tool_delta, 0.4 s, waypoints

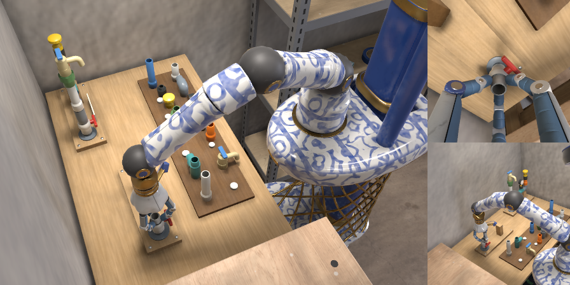R -160 995 549, 2 100 0, 62 -1 -78, 24, tips 0 -21 147, 18 10 147, -16 9 146. Base. Camera 1091, 0 78 63, 100 0 0

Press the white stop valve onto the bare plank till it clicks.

R500500500500500500518t500491500i507505500m490505500 B500500500
